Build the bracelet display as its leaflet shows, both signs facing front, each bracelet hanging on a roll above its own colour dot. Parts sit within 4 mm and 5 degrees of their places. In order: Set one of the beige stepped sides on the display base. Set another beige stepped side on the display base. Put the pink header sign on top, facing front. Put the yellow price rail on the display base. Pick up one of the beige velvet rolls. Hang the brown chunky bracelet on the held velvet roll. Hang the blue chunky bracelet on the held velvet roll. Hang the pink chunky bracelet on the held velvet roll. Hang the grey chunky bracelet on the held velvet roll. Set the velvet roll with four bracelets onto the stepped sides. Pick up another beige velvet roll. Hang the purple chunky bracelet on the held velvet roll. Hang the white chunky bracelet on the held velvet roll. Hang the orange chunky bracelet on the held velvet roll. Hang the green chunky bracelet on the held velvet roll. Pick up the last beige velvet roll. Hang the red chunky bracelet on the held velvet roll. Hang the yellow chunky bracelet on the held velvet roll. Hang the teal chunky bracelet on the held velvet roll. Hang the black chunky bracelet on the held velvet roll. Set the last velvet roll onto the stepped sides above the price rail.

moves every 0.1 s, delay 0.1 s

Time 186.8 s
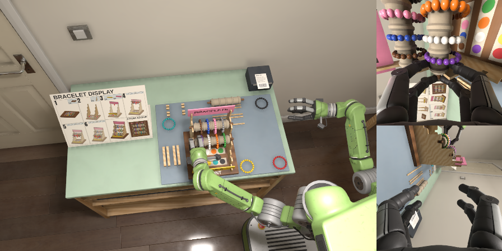C565 R621814414404523513476403495078t519453646i518547647m482547647r482453647e697827336 L513828378488558581506582443029t519522645i518477646m482490644r482509644e588818301

L501504499
L502504499500500500500
L501504499
L501502499
hold
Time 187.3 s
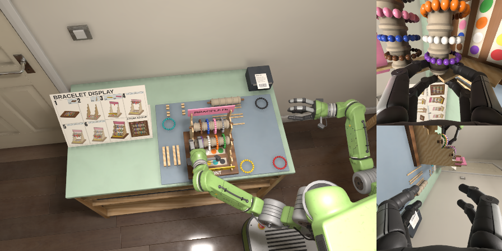C565 R621814414404523513476403495078t519453646i518547647m482547647r482453647e697827336 L513831378488558581506582443029t519522645i518477646m482490644r482509644e589819301

hold
L501499499
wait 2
L501499499
L501500499
L501501499
L501501499t499477490i501532485m501519490r501482491
